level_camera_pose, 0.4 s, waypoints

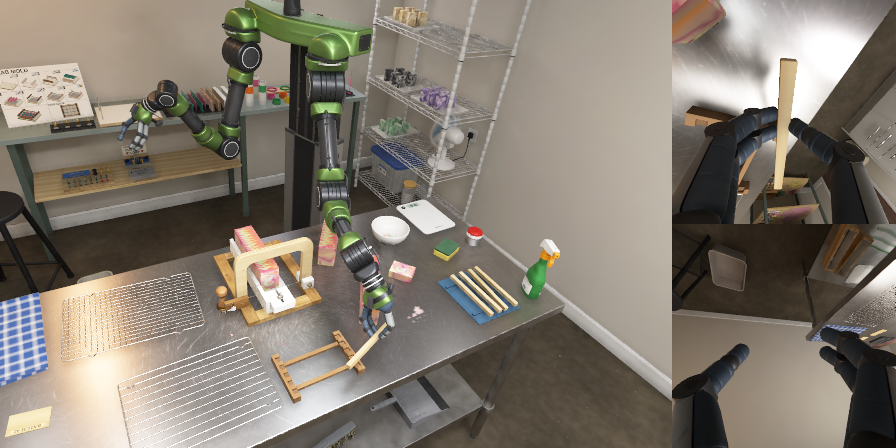R -708 777 1531, -43 77 -48, 75 0 -66, 79, tips 0 -48 146, 12 48 147, -12 48 147. L 201 987 866, 11 96 -24, 76 -24 -61, 9, tips 0 13 144, 12 -14 146, -12 -13 146. Base. Camera 1078, 5 58 81, 100 -8 0
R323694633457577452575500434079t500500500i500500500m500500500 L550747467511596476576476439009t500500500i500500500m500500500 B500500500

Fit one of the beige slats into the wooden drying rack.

R323694633458577452575499434079 L528749446502596473551476417000t500487495i500512495m500513494
